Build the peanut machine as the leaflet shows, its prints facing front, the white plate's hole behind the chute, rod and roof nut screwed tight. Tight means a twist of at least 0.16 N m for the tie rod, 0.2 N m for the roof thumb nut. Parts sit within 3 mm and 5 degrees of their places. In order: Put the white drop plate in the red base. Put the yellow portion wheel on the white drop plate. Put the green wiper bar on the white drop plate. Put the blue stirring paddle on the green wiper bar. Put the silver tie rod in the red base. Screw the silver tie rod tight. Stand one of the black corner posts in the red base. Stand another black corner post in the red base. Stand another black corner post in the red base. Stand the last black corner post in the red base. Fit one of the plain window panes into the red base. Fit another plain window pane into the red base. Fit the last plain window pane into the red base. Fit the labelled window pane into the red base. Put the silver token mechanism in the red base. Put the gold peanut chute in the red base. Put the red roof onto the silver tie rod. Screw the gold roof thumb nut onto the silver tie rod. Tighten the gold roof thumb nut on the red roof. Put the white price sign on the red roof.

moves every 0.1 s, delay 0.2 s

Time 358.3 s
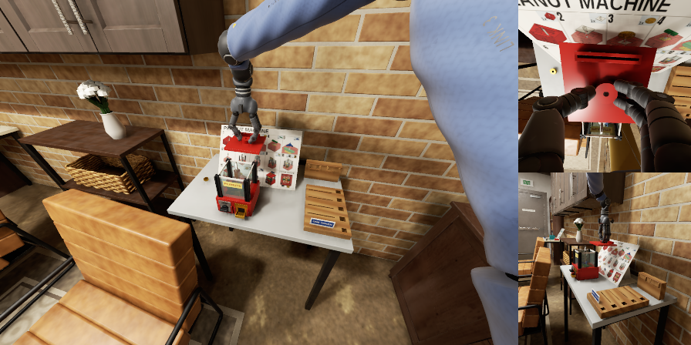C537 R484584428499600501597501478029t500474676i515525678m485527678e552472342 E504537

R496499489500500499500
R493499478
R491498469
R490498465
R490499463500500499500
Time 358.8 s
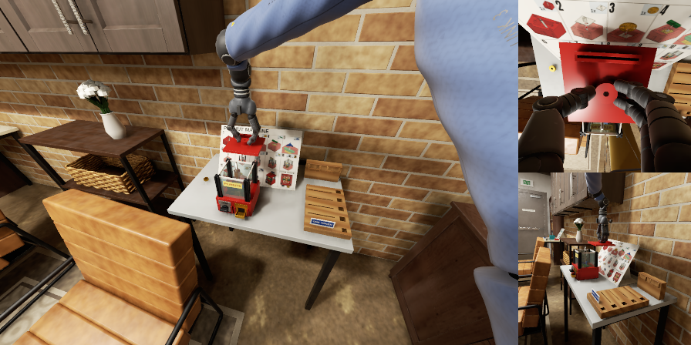C537 R482584422500600501597501478029t500474676i515525678m485527678e555469340 E504537

R489499464
R489499466500501499500
R491499469
R493501475
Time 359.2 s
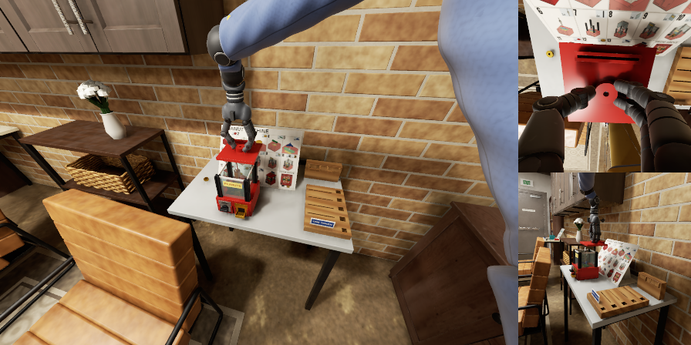C537 R478584404501600502597500477029t500474676i515525678m485526678e560465337 E504537

R494503482
R496507490
R497508496e506501500
R498505499
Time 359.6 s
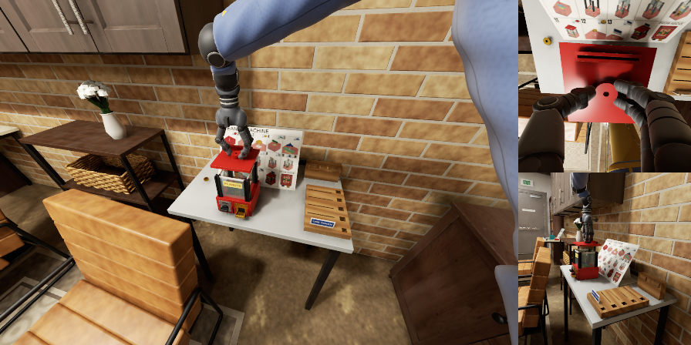C537 R476585396501600502597499477029t500474676i515525678m485526678e562465337 E504537

hold
hold
hold
hold
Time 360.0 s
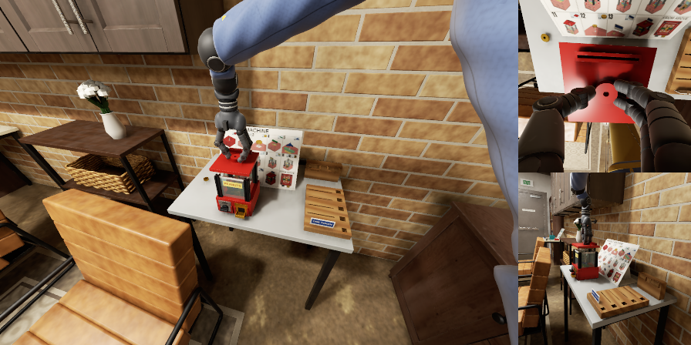C537 R475587395501600501597499477029t500474676i515525678m485526678e561465337 E504537

R499501501
R499503501
R499504501
R499504501
R499504500
R499504500
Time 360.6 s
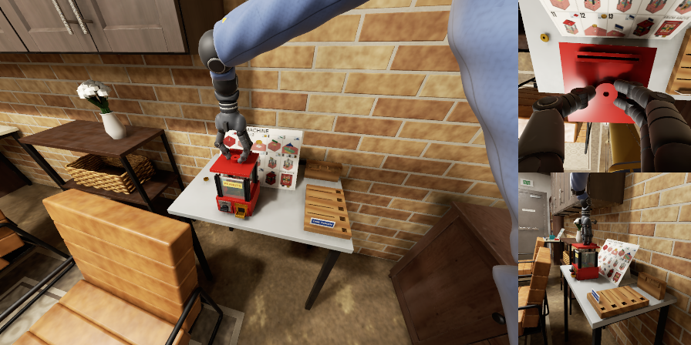C537 R475589395501600501597499477029t500474676i515525678m485526678e561466337 E504537

hold
hold
hold
R499507500
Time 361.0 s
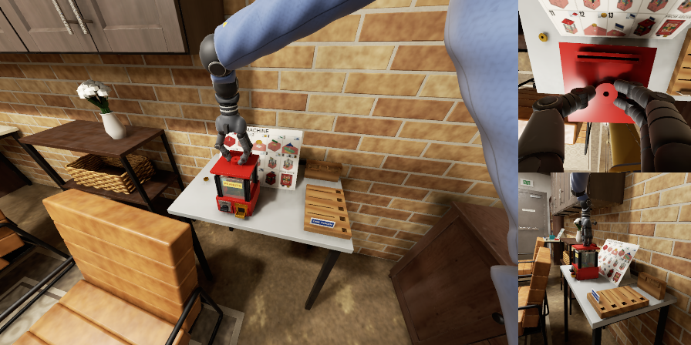C537 R475590395501600501597499477029t500474676i515525678m485526678e561466338 E504537

R499514500
R499513501
R499508501
R499507500
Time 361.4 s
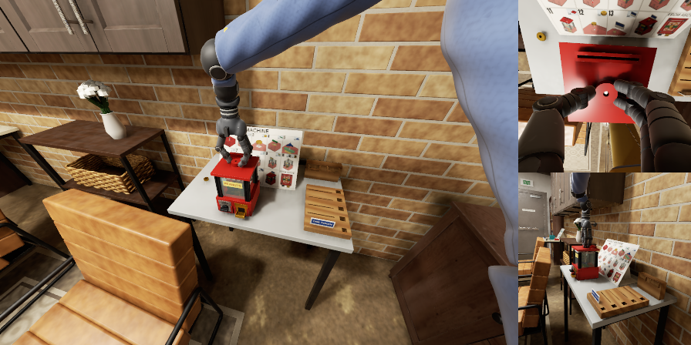C537 R475595395501600501597499477029t500474676i515525678m485526678e561469340 E504537

R499507500
R499504500
R499502500
hold
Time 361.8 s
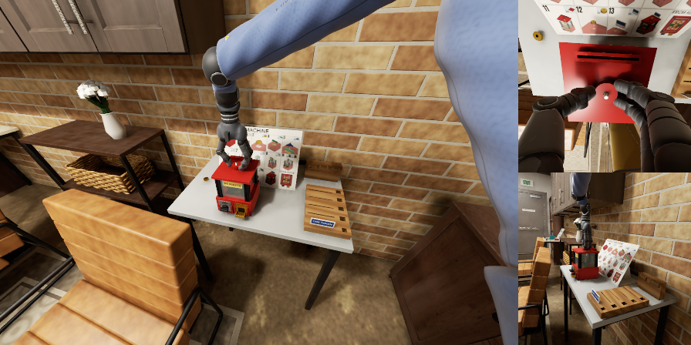C537 R475597395501600501597500477029t500474676i515525678m485526678e562470341 E504537

hold
R499503501t500512496i500491497m500488496
Rt500501500i500499500m500499500
Rt500498500i500501500m500501500
Rt500497500i500502500m500502500
Rt500496500i500503500m500504500
R499501500i500504500
R499491500t500496500m500504500
R499479501m500502500
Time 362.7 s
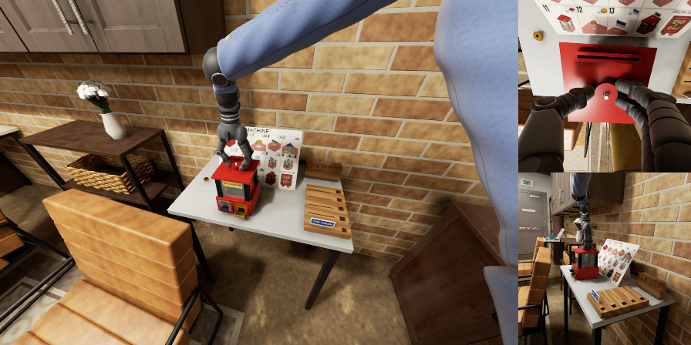C537 R475597395501600501597500477037t500470676i515529678m485530678e562470341 E504537

R499467501i500501500
R498462500i500501500m500499500e505478481
R498463500t500499501
R498469501
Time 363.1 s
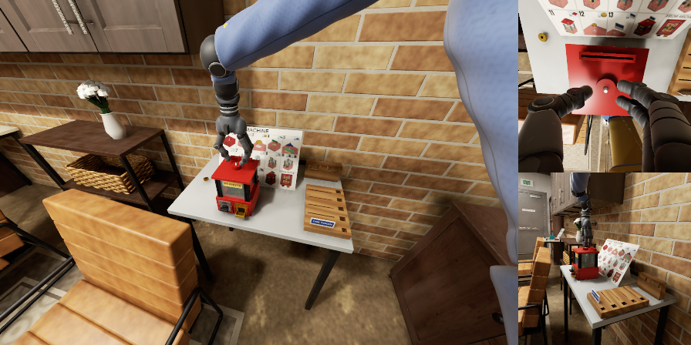C537 R475586395501600502597500477041t500468676i515531678m485532678e561463335 E504537

R499477501
R499483501
R499492501
hold
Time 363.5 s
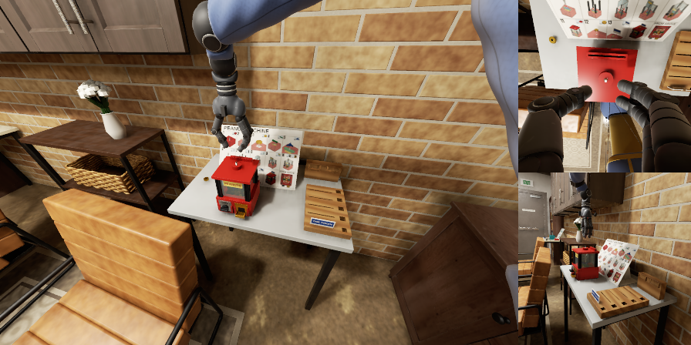C537 R475573395501600502597500477042t500467677i515531678m485531678e561458331 E504537

hold
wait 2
R499501502
hold
hold
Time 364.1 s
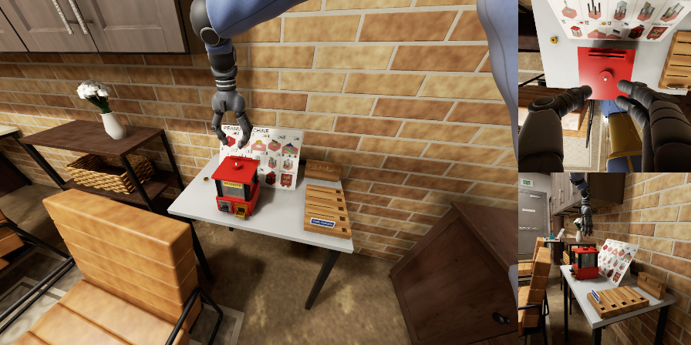C537 R475572395501600501597499477042t500467677i515531678m485531678e560458330 E504537

hold
B500504499
B501515496
B501526493
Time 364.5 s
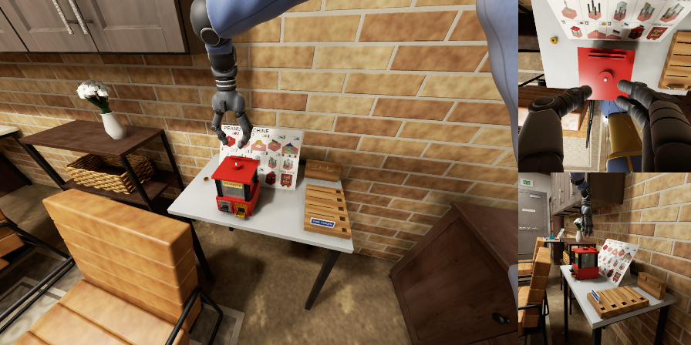C537 R475572395501600502597500477042t500467677i515531678m485531678e560458331 E504537

B502529491
B503520492
hold
hold
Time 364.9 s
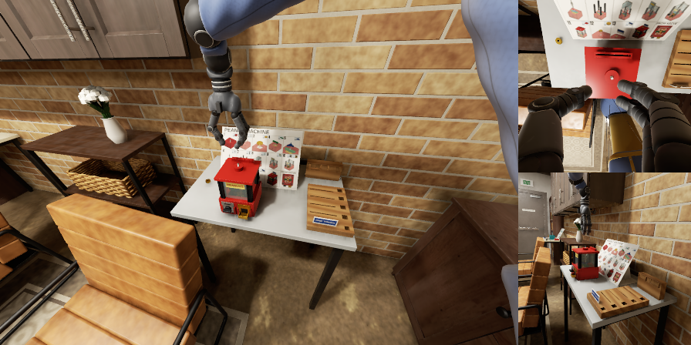C536 R471572397501600502597499477042t500467677i515531678m485531678e552459334 E504537

hold
R508502504500500501500
R497503503
hold
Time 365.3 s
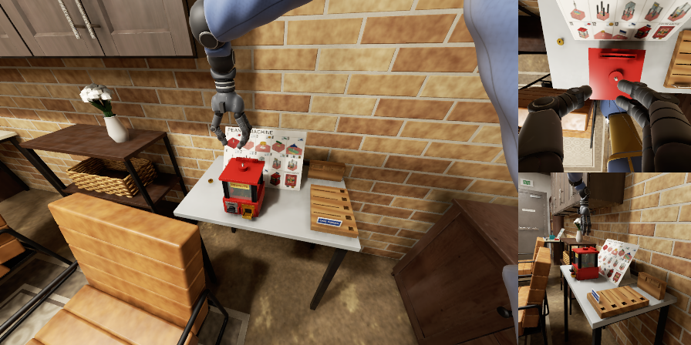C536 R473572398500600502597500477042t500467677i515531678m485531678e554460335 E504537

hold
hold
hold
hold
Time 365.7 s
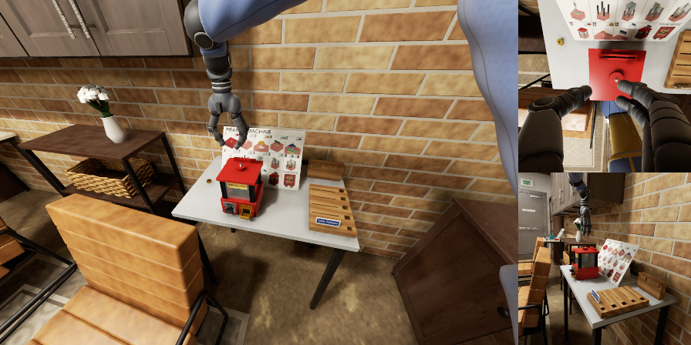C536 R471572397501600502597499477042t500467677i515531678m485531678e553459334 E504537

R501503504e521490490
Re514482482
Re509477476
Re507475474
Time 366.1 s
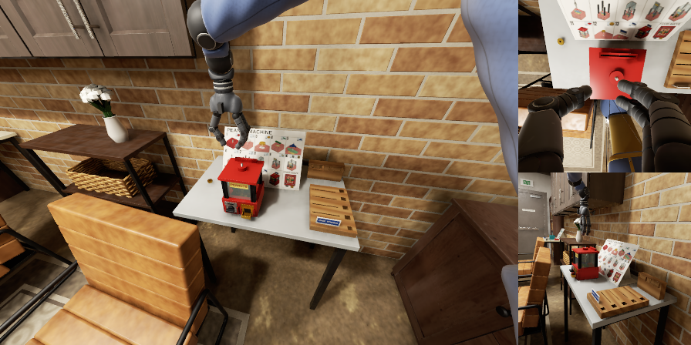C536 R472572398501600502597499477042t500467677i515531678m485531678e552457332 E504537

Re507476474
Re507477474
Re511481478
hold
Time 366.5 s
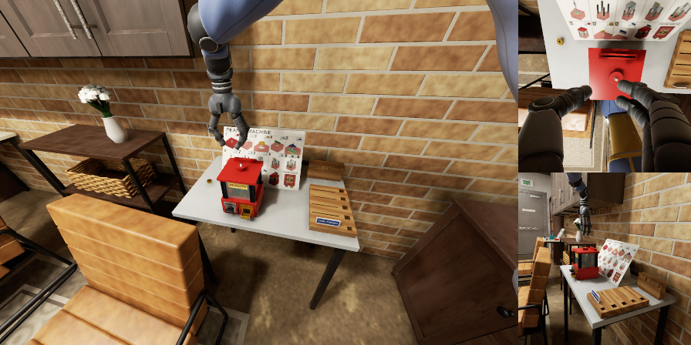C536 R472572397501600502597499477042t500467677i515531678m485531678e544450324 E504537

hold
R502503504
hold
hold
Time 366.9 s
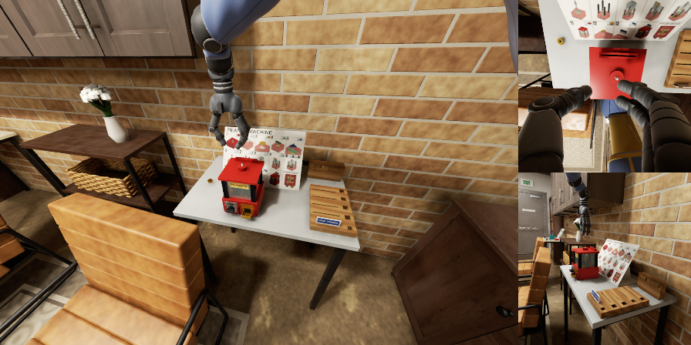C536 R473572398501600502597499477042t500467677i515531678m485531678e544449323 E504537

B500500501
B500500511
B500500528
B500500544
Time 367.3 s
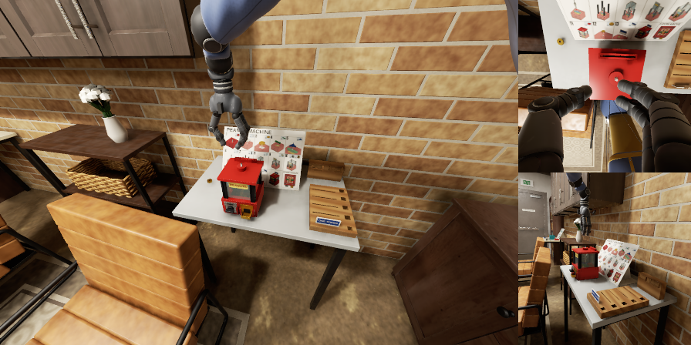C536 R472572398501600502597500477042t500467677i515531678m485531678e543449323 E504537

B500500555
B500499561
B499499561
B499500554
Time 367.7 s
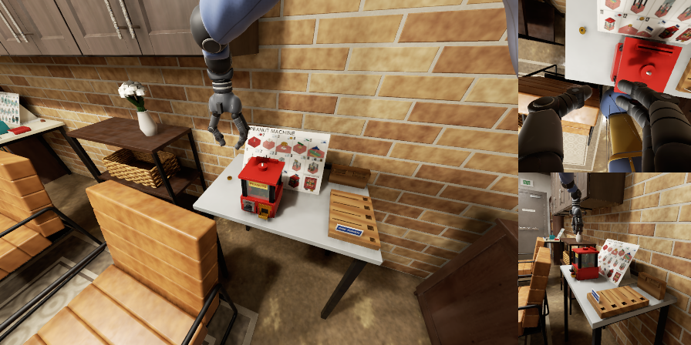C536 R472572398501600502597499477042t500467677i515531678m485531678e546449321 E504537

B500500542
B501500526
hold
hold
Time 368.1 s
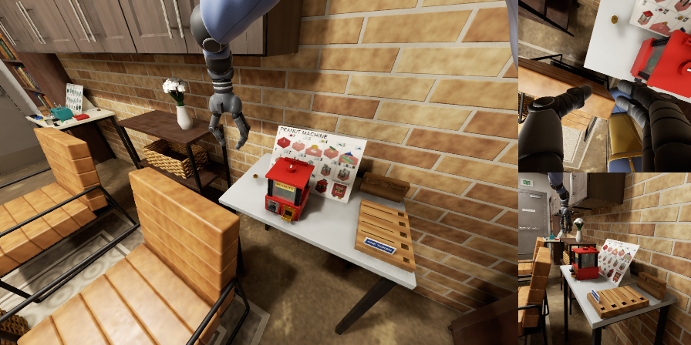C536 R472572398501600502597499477042t500467677i515531678m485531678e545449323 E504537

hold
hold
hold
hold
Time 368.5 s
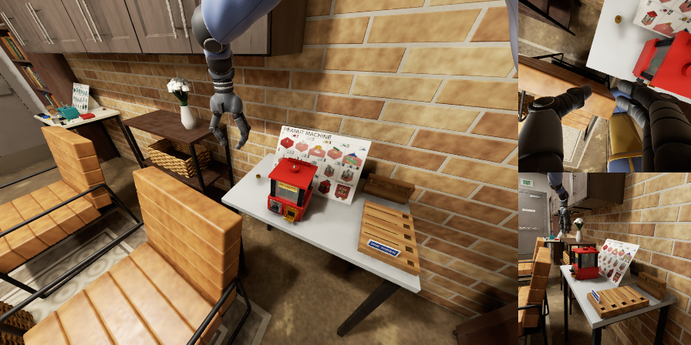C536 R472572398501600502597500477042t500467677i515531678m485531678e544449323 E504537

hold
hold
hold
hold
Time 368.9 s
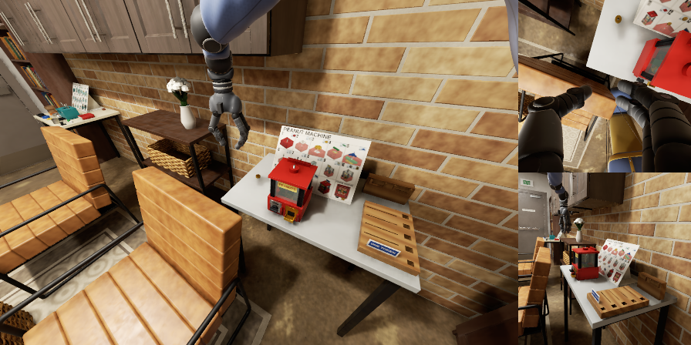C536 R472572398501600502597499477042t500467677i515531678m485531678e544449323 E504537

R502512509500496500500t500501500i500499500
R506522516500491500500e524505508
R510531523499487500500e529514517
R513535528499484500500e534521524
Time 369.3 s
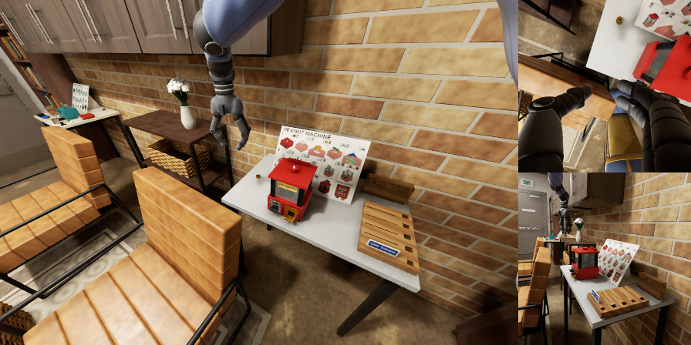C536 R474577401501600502599499484041t500467677i515531678m485531678e545452327 E504537

R514539530500482500500e536526527
R514539529500482500500e535527525
R513539528500483500500e532526522
R511538528500483500500e530527521
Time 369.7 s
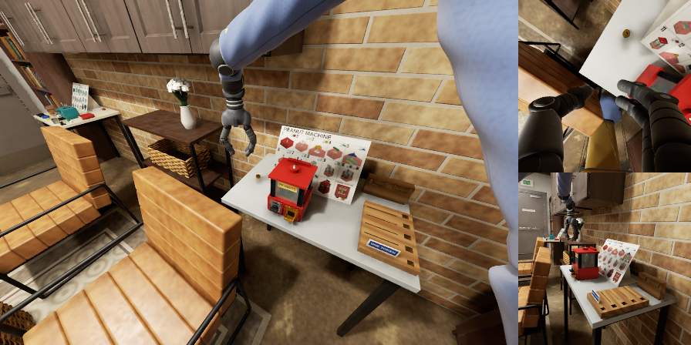C536 R480592412500600501600500510040t500468677i515530678m485531678e550466340 E504537

R511538528500482500500e530529521
R512539528501482500500e530530520
R513539529501482500500e529531519
R514539529500483500500e528533518
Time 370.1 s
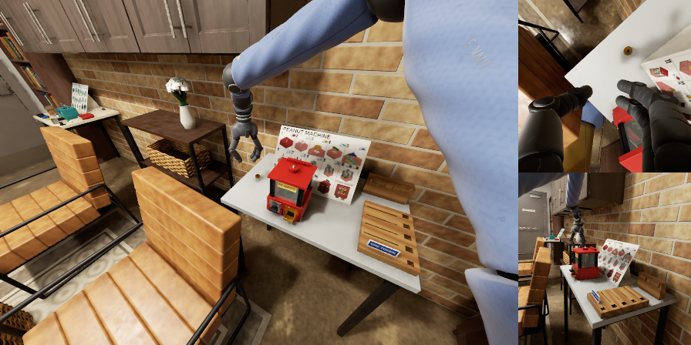C536 R485609424499600500593500536040t500468677i515530678m485531678e553482351 E504537

R514539529500483499500e524531515
R513538528501484499500
R510533525501486500500
R508527520500488500500
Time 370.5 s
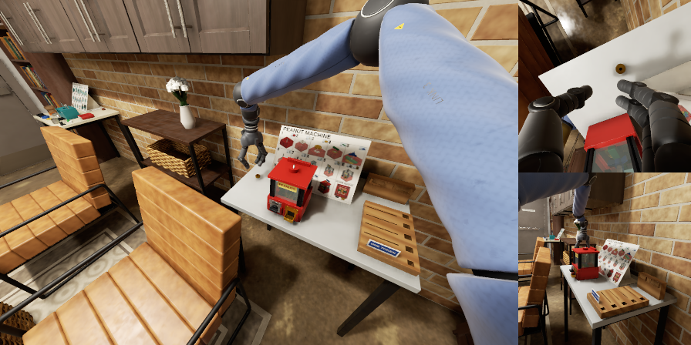C536 R491625436500600500581500559040t500468677i515530678m485531678e553498359 E504537

R506520515501491500500
R504515511501493499500
R502508507
hold
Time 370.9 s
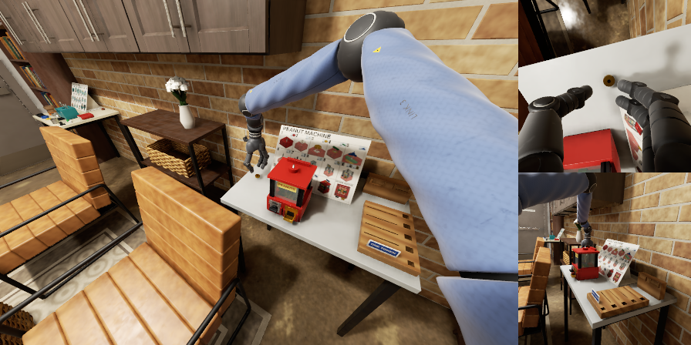C536 R494634442500600500570500571040t500468677i515530678m485531678e550504362 E504537

R500502502
hold
hold
hold
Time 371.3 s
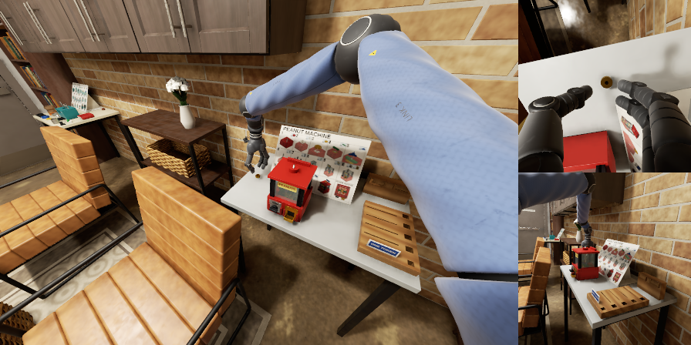C536 R495634443500600500570500571040t500468677i515530678m485531678e550504362 E504537

hold
R499503503
R499503503
R499503502
hold
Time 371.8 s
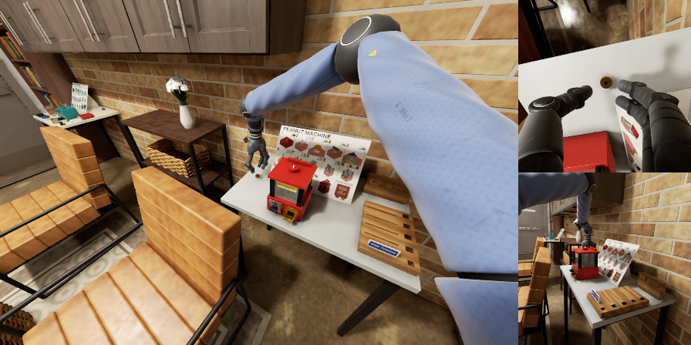C536 R494635443500600500570500571040t500468677i515530678m485531678e550505362 E504537

hold
R500509502500507500500
R500516503500514500500
R500520503500517500500
R499520503500516500500
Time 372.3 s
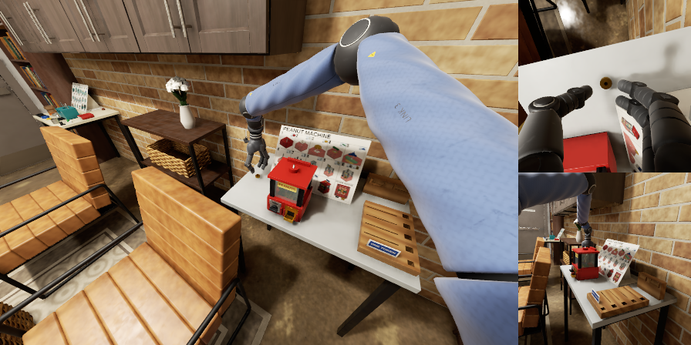C536 R495637443500600500575500566040t500468677i515530678m485531678e551508364 E504537

R499520503500510500500
R500520502e525510503
R499516501e527511503
R499512501e526508502
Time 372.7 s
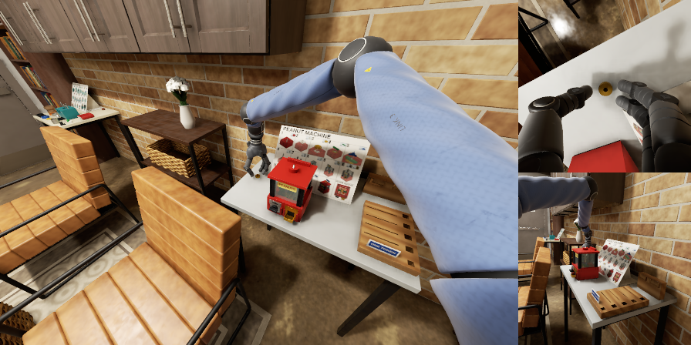C536 R494645444500600500586500550040t500468677i515530678m485531678e552515366 E504537

R499508501
hold
Rm500499500
R500508502
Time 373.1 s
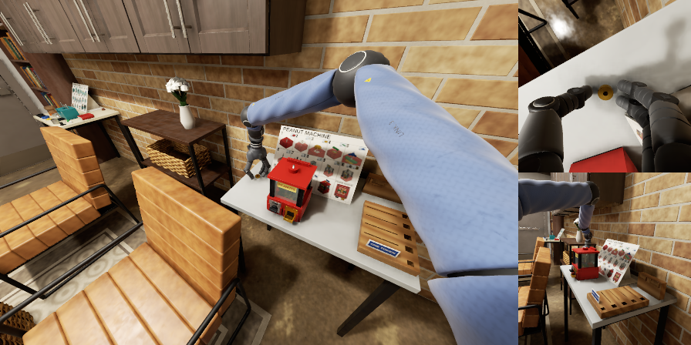C536 R494647444500600501586500550040t500468677i515531678m485531678e554519367 E504537

Rt500504500i500496500m500496500
R500505502t500512500i500489500m500489500
R499503501i500489500m500489500
Rt500512500i500488500m500488500
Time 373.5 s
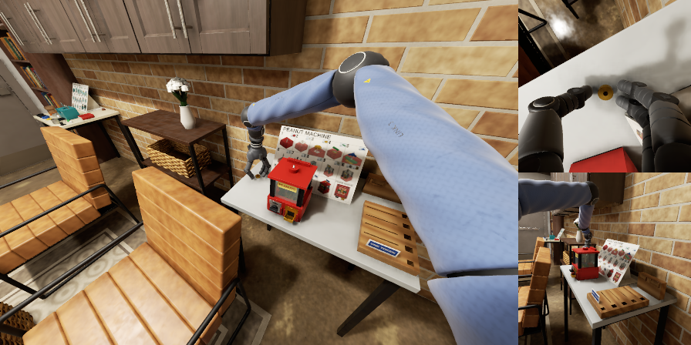C536 R495647444500600500586500551034t500471677i515527678m485527678e555519368 E504537

R500503502t500502500i500499500m500499500
Rt500505498i500498499m500497499
Rt500509496i500496498m500495497
Rm500493497
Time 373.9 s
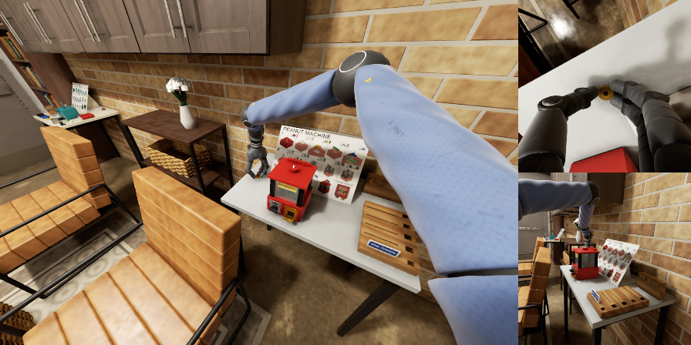C536 R494647444499600500586500551019t500478677i515519678m485521678e554518367 E504537

Rt500508497i500494498m500492497
Rm500492498
R499500500
R500492498
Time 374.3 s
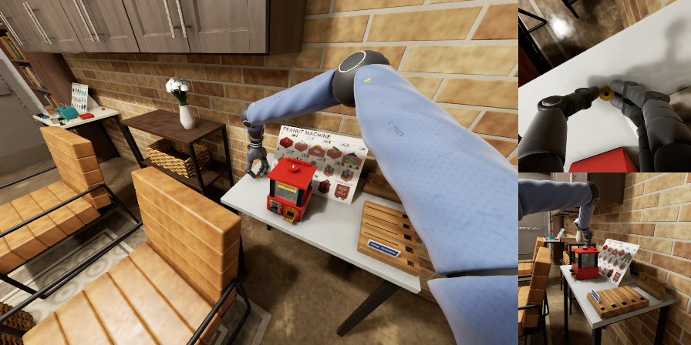C536 R494647444500600500586500551016t500481676i515517677m485520677e554518367 E504537

R502481495
R504471489
R506465482
R507461478
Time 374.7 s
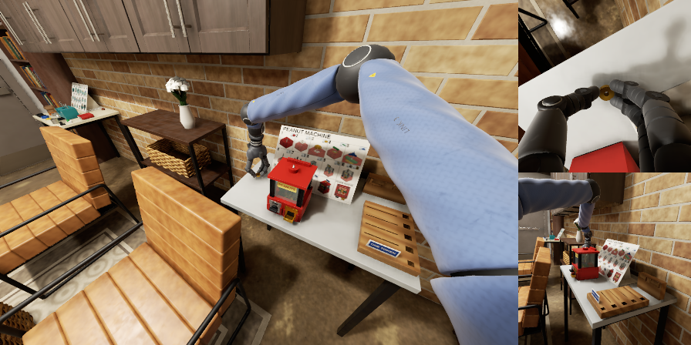C536 R495639440500600501586500551015t500481676i515517677m485520678e557511364 E504537

R507459477
R508458478
R508458478
R511459477
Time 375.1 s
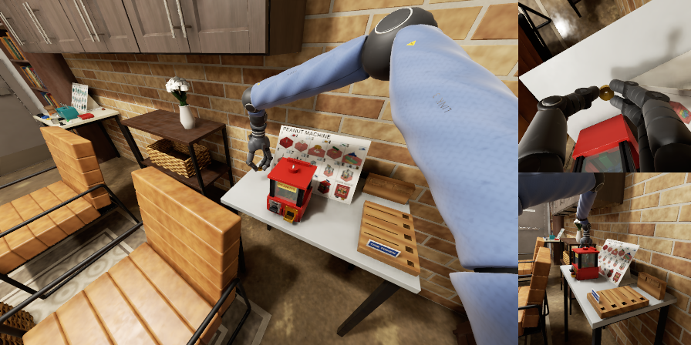C536 R499623431500600501586499551015t500481676i515517677m485520678e567497358 E504537

R513460476
R516462475
R519464474498499500500
R522468472
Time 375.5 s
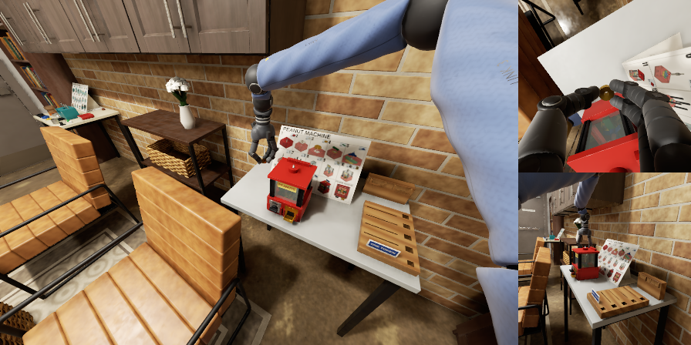C536 R504604420500600501586500551015t500481676i515517677m485520678e578484349 E504537

R526472471
R530477470e556478463
R531481469
R532486469
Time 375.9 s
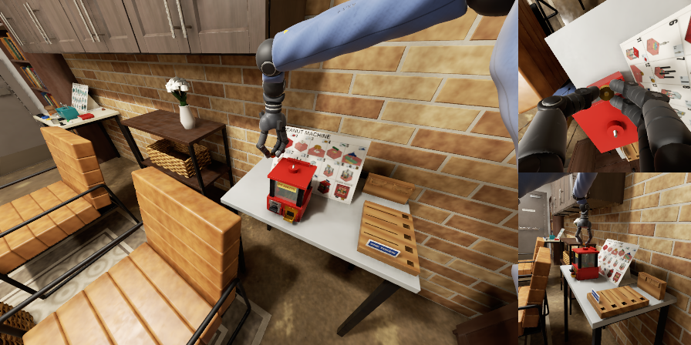C536 R515590407499600501586500551015t500481676i515517677m485520678e593473338 E504537

R531491470
R526496474
R521501481
R511508490
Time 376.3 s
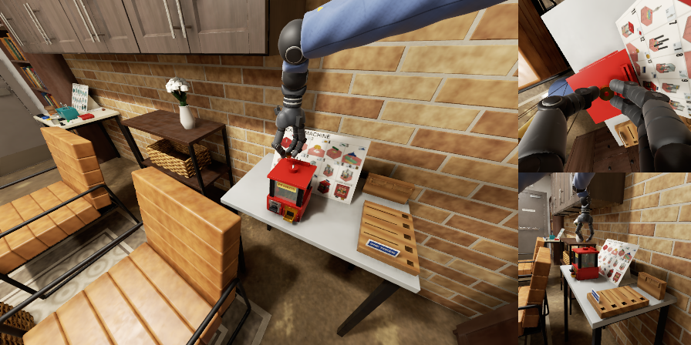C536 R529584393499600501586500552015t500481676i515517677m485520678e608469328 E504537

R503514498
R499511502
hold
hold
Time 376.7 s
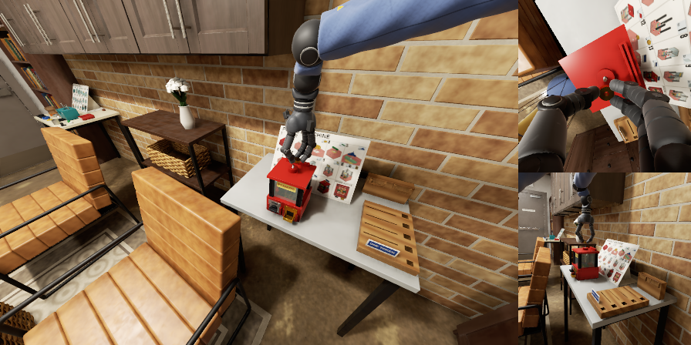C536 R533587389499600500586500551015t500481676i515517677m485520678e611471327 E504537

hold
hold
hold
hold
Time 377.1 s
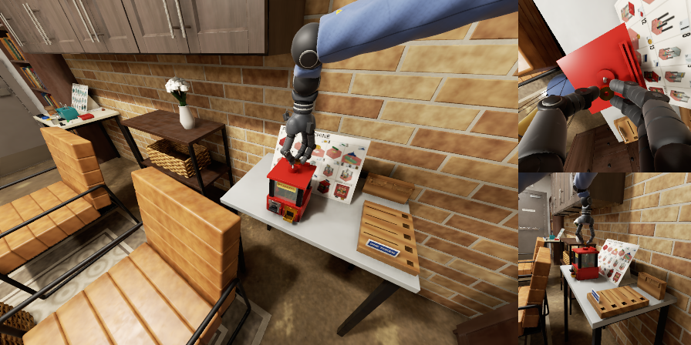C536 R533587389500600500586500552015t500481676i515517677m485520678e611471327 E504537

R497503504500500499500
R495503506499500498500e510498492
R494503507499500497500e507497493
R495503507499500497500e509499494
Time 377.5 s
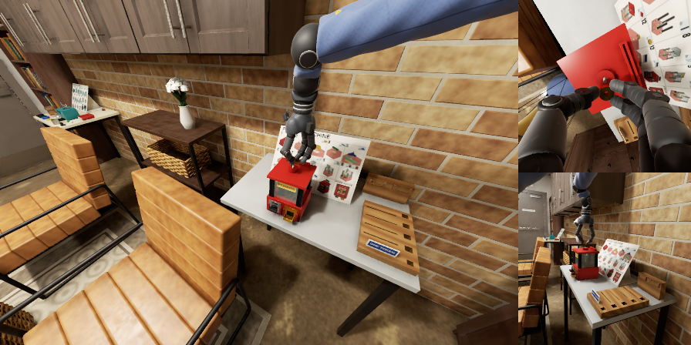C536 R532588390501600499586500552015t500481676i515517677m485520678e608471328 E504537

R496504505499500498500e511500494
R496504505499500498500t500507498m500491497
hold
hold
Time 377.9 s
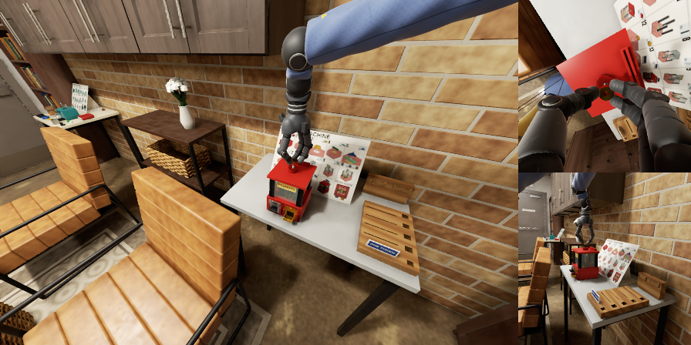C536 R531589391504600498586498552015t500481676i515517677m485520678e603470331 E504537

hold
hold
R499502502
hold
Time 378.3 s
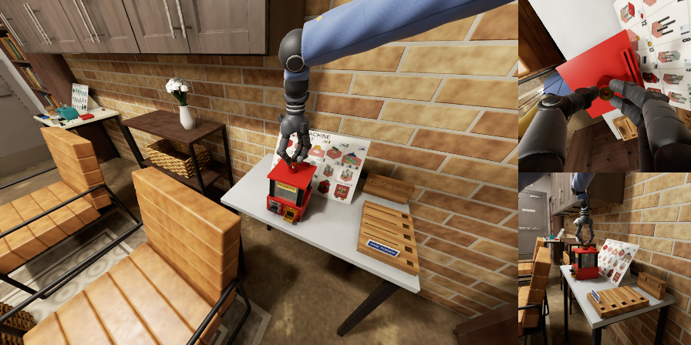C536 R531589392505600498586497552016t500480676i515517677m485520678e603470331 E504537

hold
hold
hold
hold
hold
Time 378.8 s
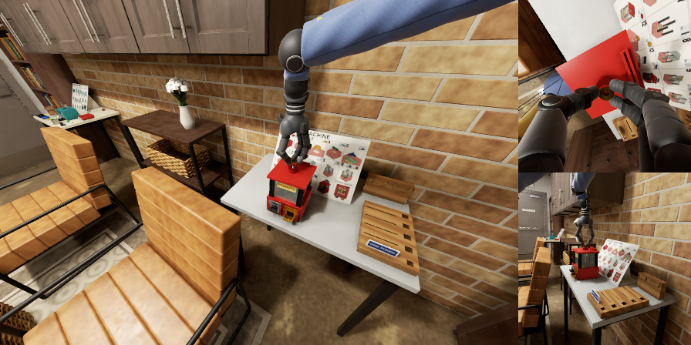C536 R531589392505600498586497552016t500480676i515517677m485520678e603470331 E504537

R499500502
hold
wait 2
R500503501499500501500
R500505501
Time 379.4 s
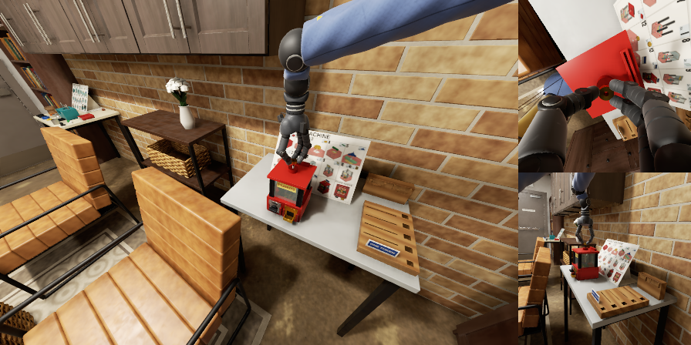C536 R531589392505600498586497552016t500480676i515517677m485520678e603470331 E504537

R500506502
R500506502
R499505502
R499505502
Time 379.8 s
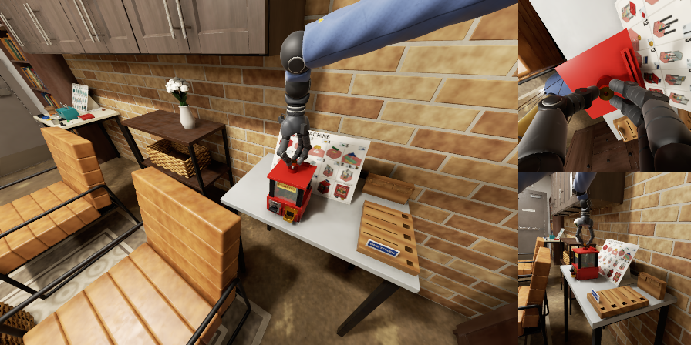C536 R531590392504600497586498552015t500480676i515517677m485520678e604471331 E504537

hold
hold
hold
R499504501
